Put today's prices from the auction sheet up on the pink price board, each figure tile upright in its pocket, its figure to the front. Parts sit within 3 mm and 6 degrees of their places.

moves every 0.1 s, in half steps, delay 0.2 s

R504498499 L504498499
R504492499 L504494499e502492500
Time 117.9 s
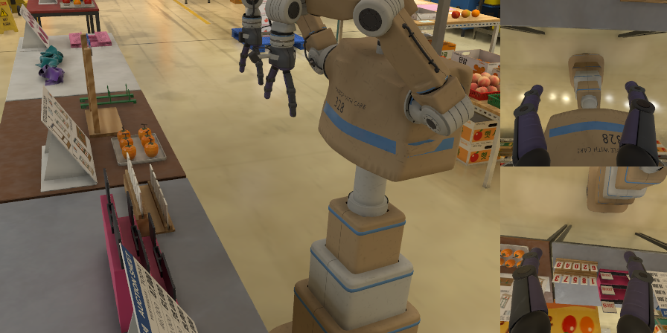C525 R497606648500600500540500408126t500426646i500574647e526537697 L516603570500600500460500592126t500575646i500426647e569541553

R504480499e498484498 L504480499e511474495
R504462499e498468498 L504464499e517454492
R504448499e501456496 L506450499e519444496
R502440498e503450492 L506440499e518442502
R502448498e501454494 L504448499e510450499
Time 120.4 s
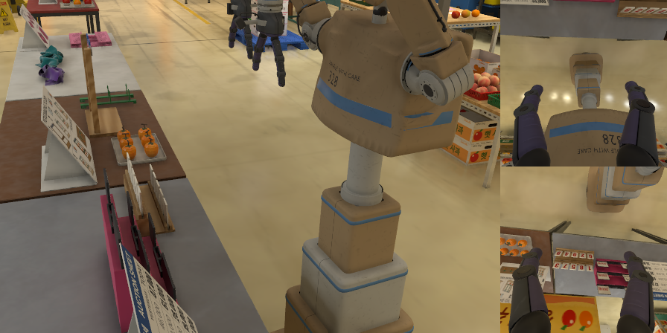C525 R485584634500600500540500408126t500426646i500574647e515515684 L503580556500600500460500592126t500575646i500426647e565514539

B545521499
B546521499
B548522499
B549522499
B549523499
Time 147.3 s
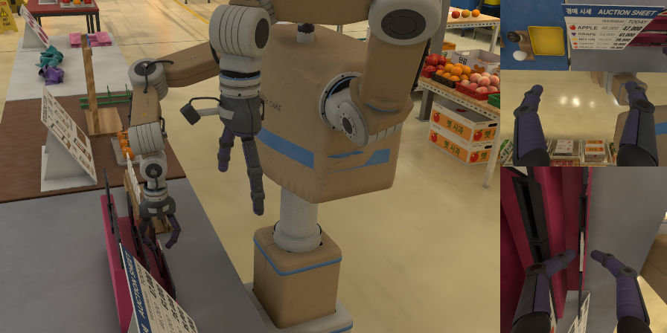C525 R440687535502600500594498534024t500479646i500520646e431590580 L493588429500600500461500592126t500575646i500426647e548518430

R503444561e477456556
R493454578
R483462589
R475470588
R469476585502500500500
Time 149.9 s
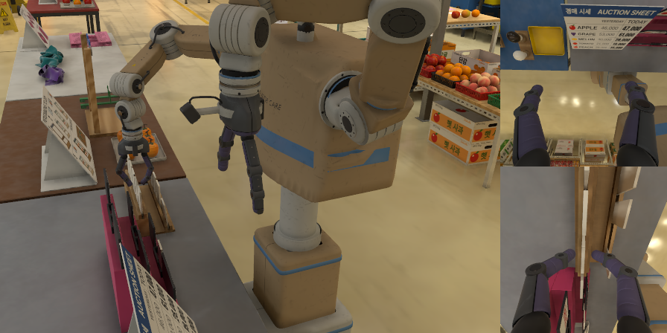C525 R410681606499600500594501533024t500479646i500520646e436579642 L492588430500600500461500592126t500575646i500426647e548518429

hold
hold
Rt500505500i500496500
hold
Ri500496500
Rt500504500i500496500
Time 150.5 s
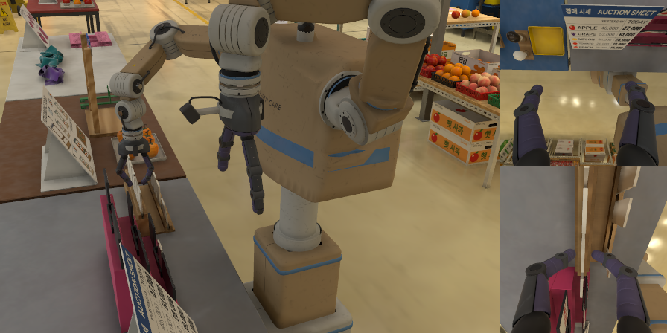C525 R410681606499600500594501533020t500482646i500519646e436579642 L492588430500600500461500592126t500575646i500426647e548518429

Rt500504500i500496500
Rt500504500i500496500
Rt500504500i500496500
Rt500504500i500496500
Rt500504500i500495500
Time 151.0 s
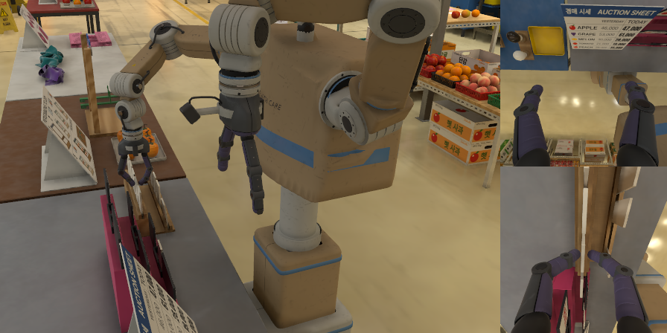C525 R410681606499600500594501533007t500489646i500512646e436579642 L492588430500600500461500592126t500575646i500426647e548518429

Rt500504500i500495500
Rt500501499i500498499
Rt500505497i500492496
Rt500509495i500486493
Rt500510495i500485493
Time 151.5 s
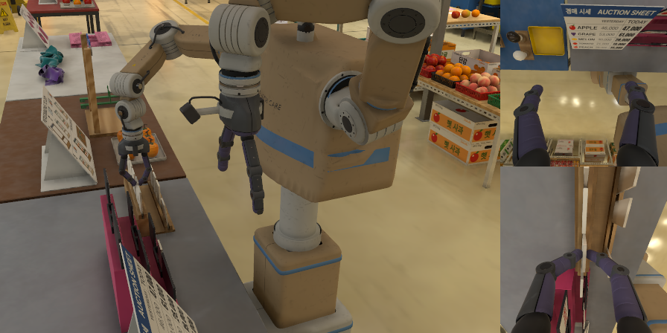C525 R410680606499600500594501533002t500491646i500509646e436579642 L492588430500600500461500592126t500575646i500426647e548518429

R502486498
R504468499
R514444498
R535426496
R556422485
R572428469500500498500
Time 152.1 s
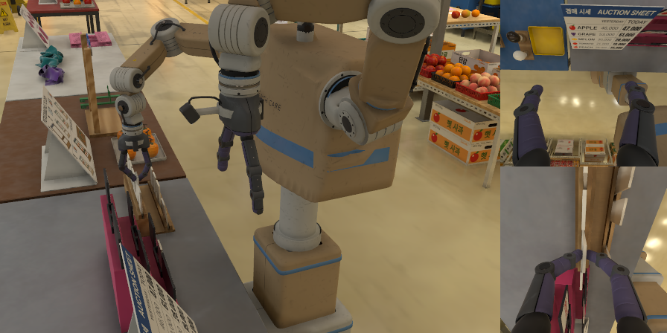C525 R413671605499600499594501533000t500492645i500509646e438575646 L492588430500600500461500592126t500575646i500426647e548518429

R579450451e489474478
R576474435502500496500e470482452
R570494426e460490435
R557510426
R547516429
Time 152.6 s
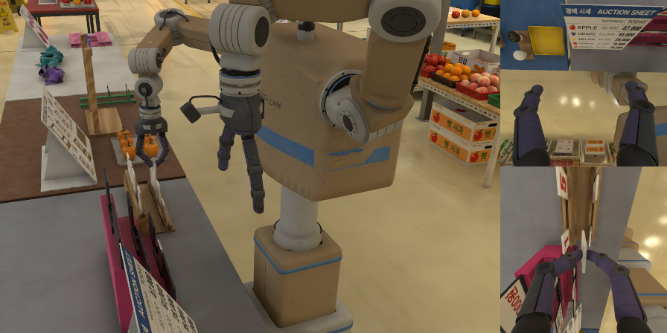C525 R431661592499600500594501533000t500492645i500509646e435570640 L492588430500600500461500592126t500575646i500426647e548518430

R539522432
R530526433
R522530432
R515532429
R509534427500500498500
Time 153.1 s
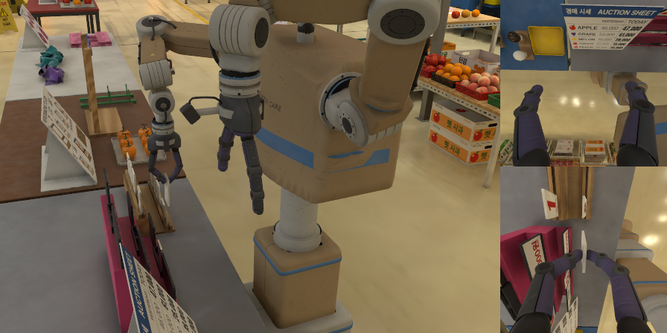C525 R439667574500600501594499533000t500492645i500509646e427574619 L492588430500600500461500592126t500575646i500426647e548518430

R500540419e493524410
R488542416e501530413
R479540425e505530430
R471534442e506524448
R474532465e506524466
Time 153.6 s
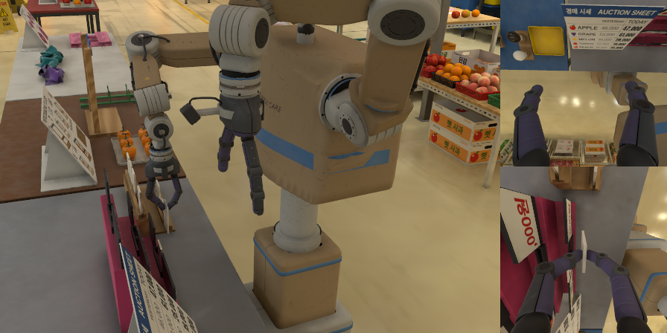C525 R439677555502600502594498533000t500492645i500509646e426581597 L492588430500600500461500592126t500575646i500426647e548517429

R484528484e504516480
R494522497e503514494
hold
R502500502498500500500
hold
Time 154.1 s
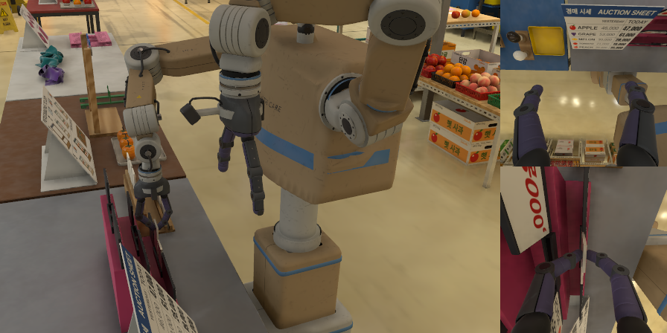C525 R434685548502600501594498533000t500492645i500509646e427586592 L493588430500600500461500592126t500575646i500426647e548518430

hold
hold
R500502502500500496500
R500506502
R500508502502500496500
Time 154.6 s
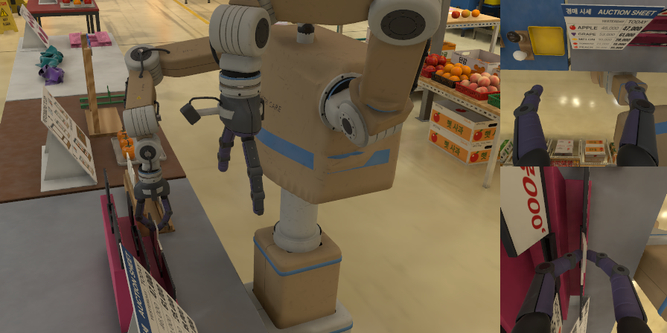C525 R434685548504600501594496533000t500492645i500509646e427586592 L493588430500600500461500592126t500575646i500426647e548518430

R502508502
R502508502500500500500
R502510502
R501510504
R502510502
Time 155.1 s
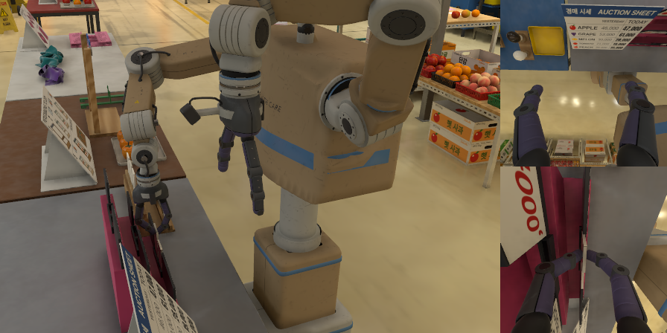C525 R434688548504600502594495533000t500492645i500509646e427588592 L493588430500600500461500592126t500575646i500426647e548518430

R502508502
R502508502
R502508502
R502508502
hold
